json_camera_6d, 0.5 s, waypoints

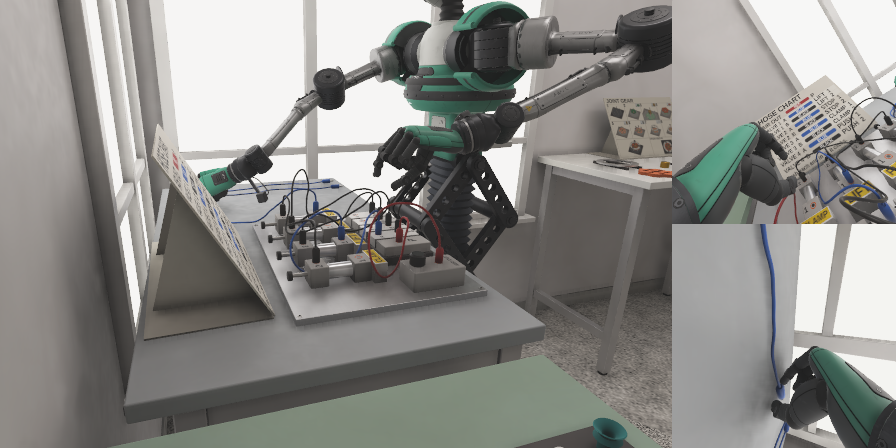R -380 -61 1314, -49 42 76, -78 18 -60, 14, tips 14 26 124, 15 67 126, 6 44 74, -10 40 66, -21 39 59. L 93 -84 815, -60 77 23, 79 51 35, 15, tips 15 -26 124, 15 -68 125, 6 -44 74, -10 -40 66, -21 -39 59. Base. Camera 365, 0 -95 -31
{"right": {"position": [-0.380, -0.061, 1.314], "rotation": [0.391, 0.889, -0.239, -0.780, 0.182, -0.598], "gripper": 0.014, "thumb": [0.014, 0.026, 0.124], "index": [0.015, 0.067, 0.126], "middle": [0.006, 0.044, 0.074], "ring": [-0.010, 0.040, 0.066], "little": [-0.021, 0.039, 0.059]}, "left": {"position": [0.093, -0.084, 0.815], "rotation": [-0.150, -0.393, 0.907, 0.789, 0.505, 0.350], "gripper": 0.015, "thumb": [0.015, -0.026, 0.124], "index": [0.015, -0.068, 0.125], "middle": [0.006, -0.044, 0.074], "ring": [-0.010, -0.040, 0.066], "little": [-0.021, -0.039, 0.059]}, "base": [0.000, 0.000, 0.000]}

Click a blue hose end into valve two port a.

{"right": {"position": [-0.379, -0.056, 1.316], "rotation": [0.396, 0.885, -0.243, -0.775, 0.180, -0.606], "gripper": 0.007, "thumb": [0.015, 0.031, 0.124], "index": [0.016, 0.061, 0.126], "middle": [0.006, 0.044, 0.073], "ring": [-0.010, 0.040, 0.066], "little": [-0.021, 0.039, 0.059]}, "left": {"position": [0.092, -0.084, 0.815], "rotation": [-0.150, -0.393, 0.907, 0.790, 0.504, 0.349], "gripper": 0.014, "thumb": [0.015, -0.026, 0.124], "index": [0.015, -0.067, 0.125], "middle": [0.006, -0.044, 0.074], "ring": [-0.010, -0.040, 0.066], "little": [-0.021, -0.039, 0.059]}, "base": [0.000, 0.000, 0.000]}
